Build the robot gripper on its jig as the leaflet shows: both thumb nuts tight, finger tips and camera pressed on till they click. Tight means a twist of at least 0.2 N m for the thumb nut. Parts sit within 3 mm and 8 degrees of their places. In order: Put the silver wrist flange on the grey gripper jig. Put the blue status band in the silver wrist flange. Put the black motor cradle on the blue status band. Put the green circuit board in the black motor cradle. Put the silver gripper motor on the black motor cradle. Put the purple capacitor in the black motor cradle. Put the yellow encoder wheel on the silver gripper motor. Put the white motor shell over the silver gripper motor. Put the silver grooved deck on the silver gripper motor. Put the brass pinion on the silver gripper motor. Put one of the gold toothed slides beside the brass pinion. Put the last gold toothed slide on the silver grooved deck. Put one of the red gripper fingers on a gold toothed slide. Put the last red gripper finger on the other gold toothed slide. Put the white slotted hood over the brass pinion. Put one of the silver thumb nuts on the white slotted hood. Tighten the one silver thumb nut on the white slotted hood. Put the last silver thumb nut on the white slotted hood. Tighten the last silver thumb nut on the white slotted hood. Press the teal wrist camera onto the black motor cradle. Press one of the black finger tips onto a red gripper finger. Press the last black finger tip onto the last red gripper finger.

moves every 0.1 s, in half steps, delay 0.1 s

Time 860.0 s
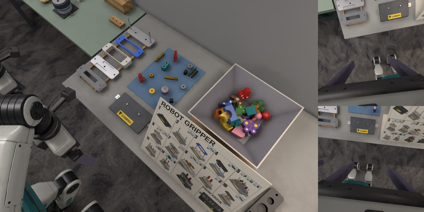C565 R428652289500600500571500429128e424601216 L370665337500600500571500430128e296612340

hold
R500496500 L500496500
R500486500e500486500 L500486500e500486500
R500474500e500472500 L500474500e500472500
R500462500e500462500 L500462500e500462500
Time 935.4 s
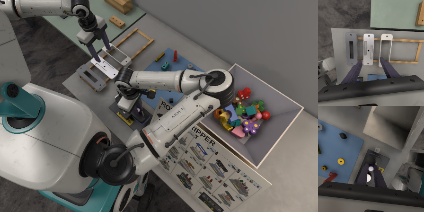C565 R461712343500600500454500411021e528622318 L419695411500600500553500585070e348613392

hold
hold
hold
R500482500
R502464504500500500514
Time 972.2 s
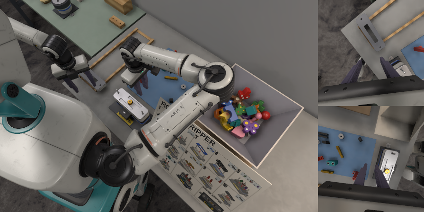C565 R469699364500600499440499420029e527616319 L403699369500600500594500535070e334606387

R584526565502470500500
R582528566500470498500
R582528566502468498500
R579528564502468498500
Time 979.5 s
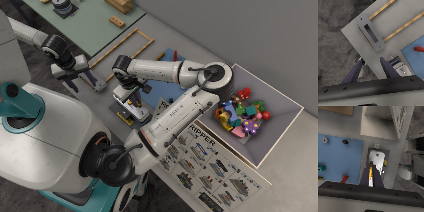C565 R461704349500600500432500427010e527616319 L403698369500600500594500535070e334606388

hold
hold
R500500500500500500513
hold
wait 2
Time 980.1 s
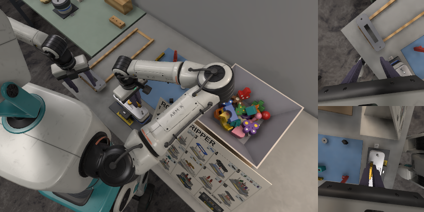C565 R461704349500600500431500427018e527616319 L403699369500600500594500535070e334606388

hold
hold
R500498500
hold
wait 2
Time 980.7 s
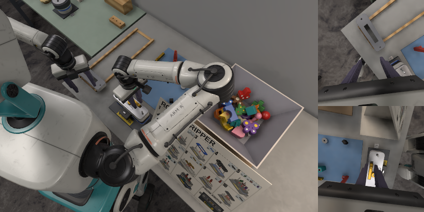C565 R461704349500600500431500427023e527616319 L403699369500600500594500535070e334606388

R500482500
R504462502
R517442509
R534434517
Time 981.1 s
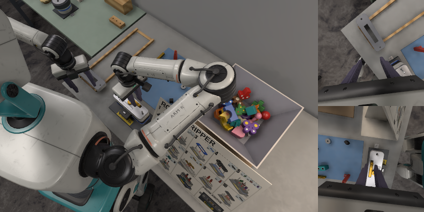C565 R462696350500600500431500427023e528612316 L403699369500600500594500535070e334606388

R561448529
R582470541
R586482543
R579486540
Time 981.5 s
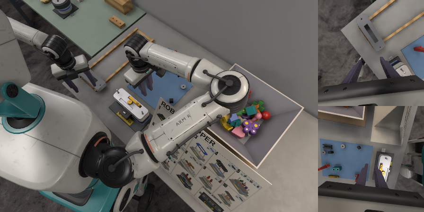C565 R478688358499600500431499427023e533611308 L403699369500600500594500535070e334606388

R559490529500500498500
R538494519e502496494
R519498510e498490498
Re498494500
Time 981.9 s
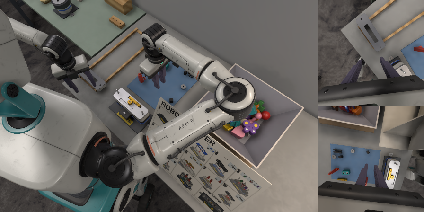C565 R487686363500600499432499427023e535611305 L403699369500600500594500535070e334607387

hold
hold
B496500500
B484500500
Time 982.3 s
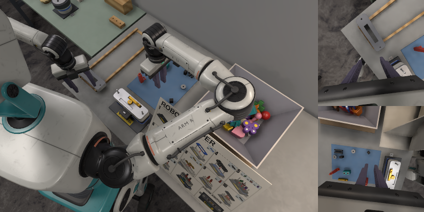C565 R487686363500600500431500427023e534611305 L402699369500600500594500535070e334606387

B470500500
B465500500
B471500500
B487500501
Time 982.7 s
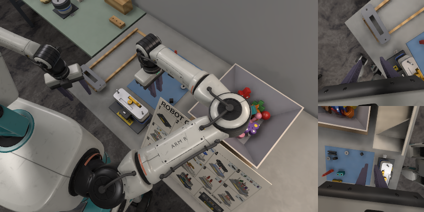C565 R482686350500600500431500427023e529611292 L397698356500600500594500535070e329606375

B499500509
B502500523
R498500502 B501500539
L496498498 B500500553
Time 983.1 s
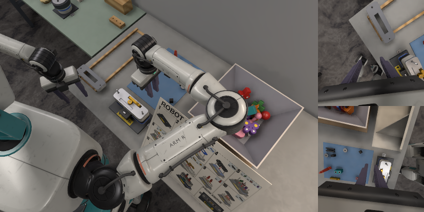C565 R477686355500600500436500423023e527611301 L392699356500600500591500541070e322607369

B500500562
B500500566
R498500500 B500500566
R498500500500498500500 L498500498 B500500562
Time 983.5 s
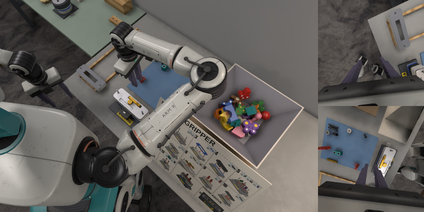C565 R458686369500600500453500412023e518611325 L375698352500600500581500558070e303607352

B500500554
R502500500 L502500500 B500500541
B500500525
R503500499
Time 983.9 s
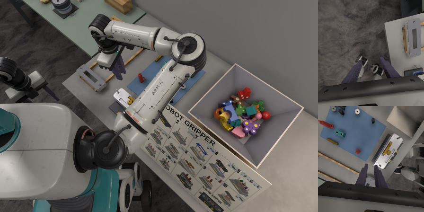C565 R444686375501600499466500406023e510611340 L364698348500600500573500568070e293607338

R503500499500502500500 L502500501
hold
hold
R500500500
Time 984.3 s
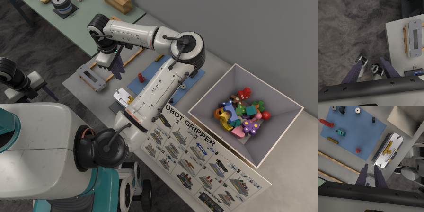C565 R445686375501600499465500406023e510611340 L364698348500600500573500568070e294607339

hold
hold
R509506511500492500506
R521514526500480500500
R534522543500468500500
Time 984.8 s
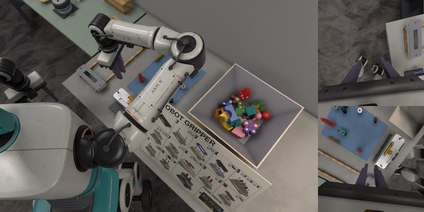C565 R447688378501600499472500404023e511612340 L364698348500600500573500568070e294607339

R547528557500458500500
R554534566500452500500
R557536569500448500500
R557536571502446501500
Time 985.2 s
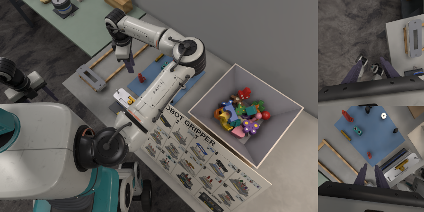C565 R458695392500600499507499400029e511618341 L364698348500600500573500568070e294607339

R557536571502446501500
R557538571502446501500
R557538571502446501500
R559536572503446499500
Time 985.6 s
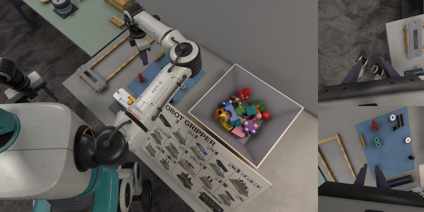C565 R471703408499600499546499411029e508624344 L364698348500600500573500568070e294607339

R557536571503446499500
R547540562502454501500
R537544548502464501500
R520540528503478499500
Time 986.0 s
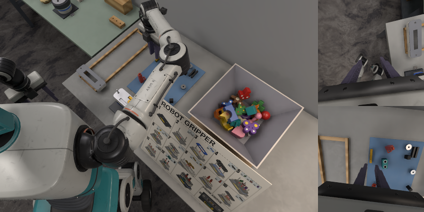C565 R481712421499600499574500432029e500631350 L364698348500600500573500568070e294606339

R505530510
R499516504
hold
R500502500
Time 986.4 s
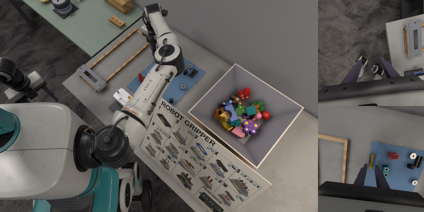C565 R482716423500600500576500435029e498633351 L364698348500600500573500568070e294607339

R500502500
hold
hold
R500512500500502500500
R501524498
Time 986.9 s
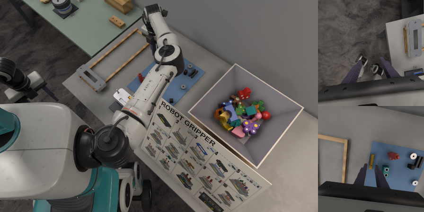C565 R482717423500600500576500435029e498634351 L364698348500600500573500568070e294607339

R501528498
R499522502
R499512502
hold
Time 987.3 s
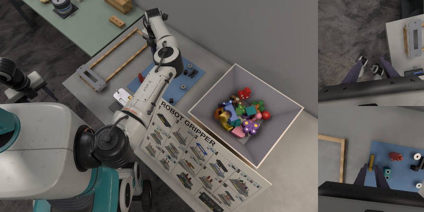C565 R482722422500600500575500434029e497636351 L364698348500600500573500568070e294607339

hold
R500498500501500498471
hold
R500500500
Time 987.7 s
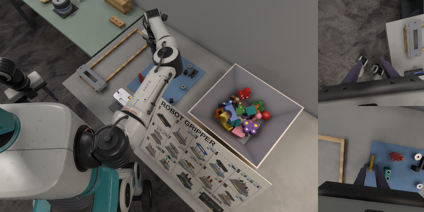C565 R482722423500600500575500434029e497636351 L364698348500600500573500568070e294607339

hold
hold
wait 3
R499484497499502502500
R501466492499504502500
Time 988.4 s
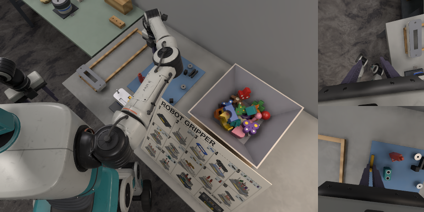C565 R482722422500600500575500434010e497635351 L364698348500600500573500568070e294607339

R500458473500516500500e538466479
R497460451500528500500e555460467
R497468438500534500500
R496474434497536501500
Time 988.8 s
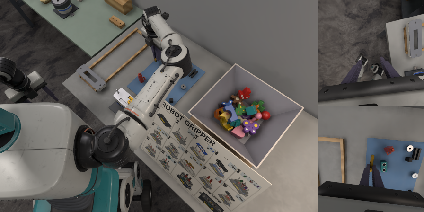C565 R482713415500600501564500423010e508628344 L364698348500600500573500568070e294607338

R494476433497536501500
R492476434497536501500
R487476437499536502500
R484476440499536502500
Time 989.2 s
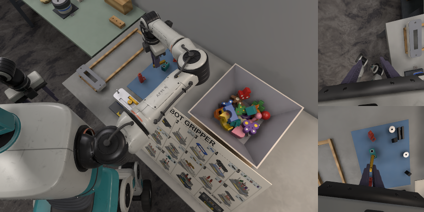C565 R481708400500600500541500409010e518624335 L364698348500600500573500568070e294607338

R479478443498536499500
R474478445498536499500
R468476450497534501500
R464476450497534501500
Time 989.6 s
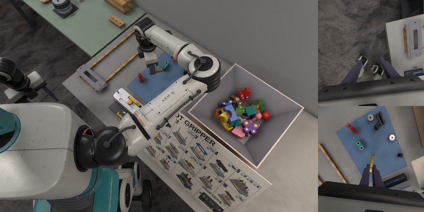C565 R476704389500600501518501402010e522623330 L364698348500600500573500568070e294607338

R461478452498534499500
R460478455500534500500e502482494
R460478455499534502500
R460476453499534502500
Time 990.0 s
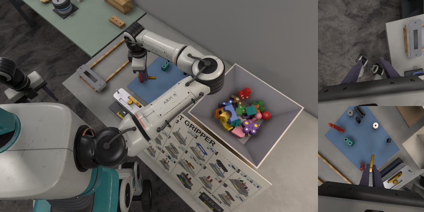C565 R467698377500600501488500401010e523619328 L364698348500600500573500568070e294607338

R460476453498534499500
R460478455498534499500
R460478455499532502500
R460478455499532502500
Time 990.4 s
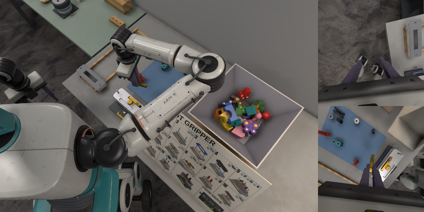C565 R458693367500600500463500407010e523617328 L364698348500600500573500568070e294607338

R460478455497534501500
R458478455498534499500
R460486455500532500500
R465498459500530500500
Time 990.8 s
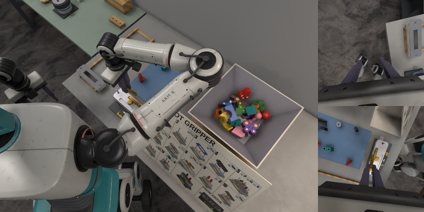C565 R450689357500600500441500419010e520614331 L364698348500600500573500568070e294607338

R478512476497518501500
R492522493497506501500
R498518499
hold
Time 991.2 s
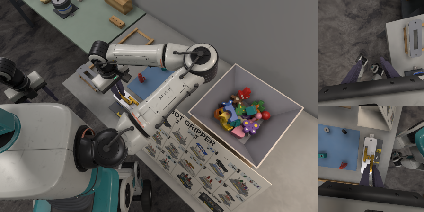C565 R446692352499600499432499427010e518615333 L364698348500600500573500568070e294607338

R501502498
hold
R500502500
hold
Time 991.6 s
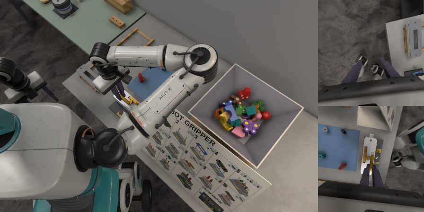C565 R446692352499600499432499426010e518615333 L364698348500600500573500568070e294607338

hold
hold
R500510500e495494503
R497522501503502499500e496500507
R499522502
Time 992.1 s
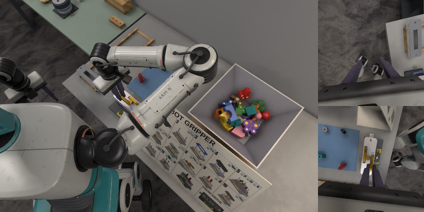C565 R446694352499600499432499427010e518615334 L364698348500600500573500568070e294606339

R500520500
R500512500
R499504502
R500502500
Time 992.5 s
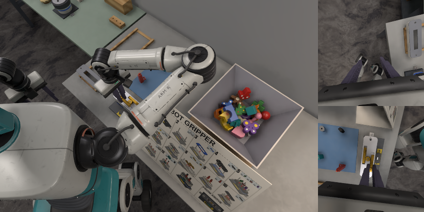C565 R445698352500600500432500427010e517616335 L364698348500600500573500568070e294606339

hold
hold
R500500500
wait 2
R500506500498500499500
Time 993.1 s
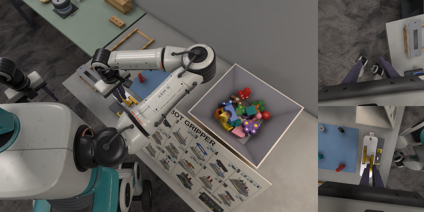C565 R445698352500600500432500427010e517617335 L364698348500600500573500568070e294606339

R500512500
R500512500
R500510500
R500510500
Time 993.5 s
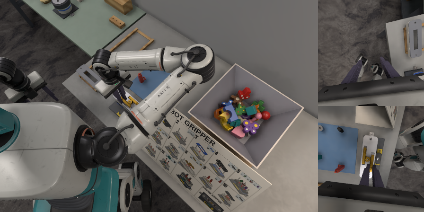C565 R445700352500600500432500427010e517618335 L364698348500600500573500568070e294606339

R500510500
R500510500
R500510500
R500510500
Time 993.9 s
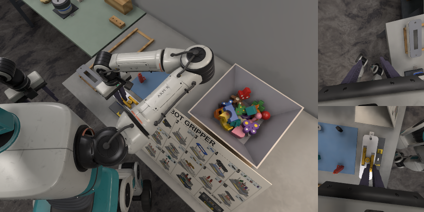C565 R446703352500600500432500427010e517619336 L364698348500600500573500568070e294606339

R500508500
R500506500
hold
hold
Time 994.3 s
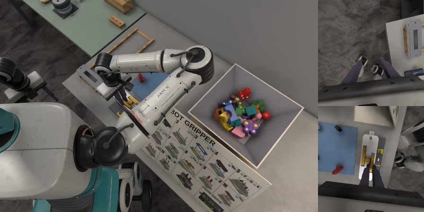C565 R445704352500600500432500427010e517619336 L364698348500600500573500568070e294606339

R500502500500498500510
R500502500500498500508
hold
hold
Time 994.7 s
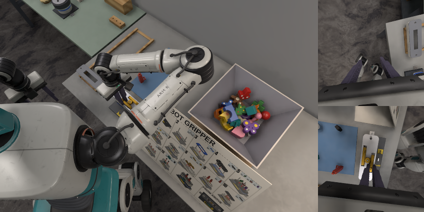C565 R445704352500600500432500427020e517619336 L364698348500600500573500568070e294606339

hold
hold
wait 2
R501482498
R503464503500502500517
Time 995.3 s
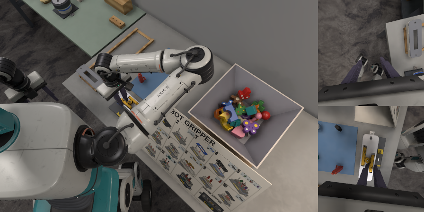C565 R445704352500600500432500426018e517620336 L364698348500600500573500568070e294606339

R513462532500506500500
R524470561500510500500
R535484581500514500500e501494496
R540498591500514500500e500496500
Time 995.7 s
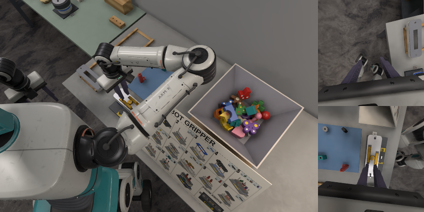C565 R449696361500600500428500430035e518617334 L364698348500600500573500568070e294606339

R542504596500516500500e493502508
R541506595500516500500e489504513
R539512588503514499500
R532520576503512499500
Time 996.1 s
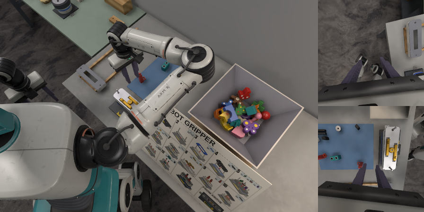C565 R458697382499600499420499440035e516618337 L364698348500600500573500568070e294606339

R517528544
R506530515
R501520503
R500508500
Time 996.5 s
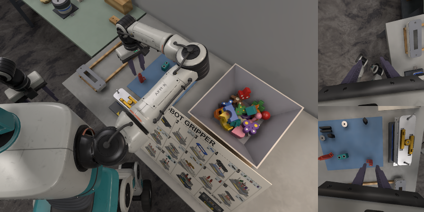C565 R461703390500600499418499443035e514620339 L364698348500600500573500568070e294606339

hold
hold
hold
R500514500500502500500
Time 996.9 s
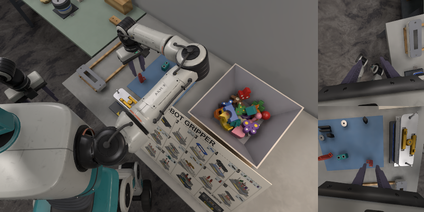C565 R461703390500600500418500443035e514620339 L364698348500600500573500568070e294607339

R498528499
R498540499
R500542500
R500536500502500501500
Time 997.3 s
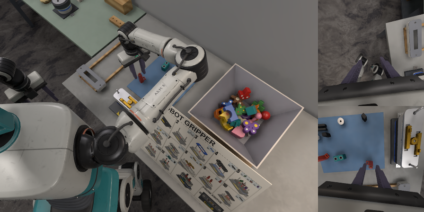C565 R461711390500600499418499443035e513624340 L364698348500600500573500568070e294607339

R499524502
R500512500
hold
hold
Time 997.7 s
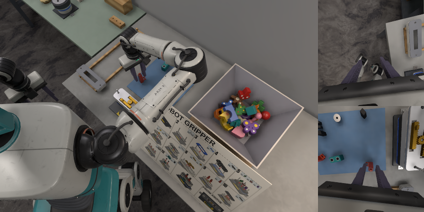C565 R461715390500600500418500443035e513625340 L364698348500600500573500568070e294607339

R500500500500500500465
hold
hold
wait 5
R500480500
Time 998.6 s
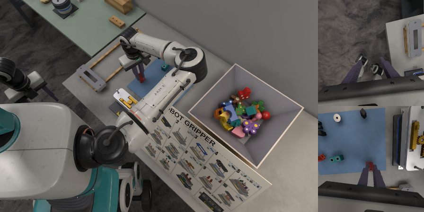C565 R461715390500600500418500443016e513625340 L364698348500600500573500568070e294607339

R499460496
R499444483500498500500
R499440470500496500500e514468482
R497448457498494499500
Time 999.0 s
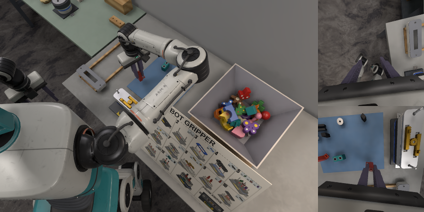C565 R461705388500600501418500443016e516620337 L364698348500600500573500568070e294606339

R496462446498492499500
R496470442498492499500
R495472439498492499500
R495472439498490499500
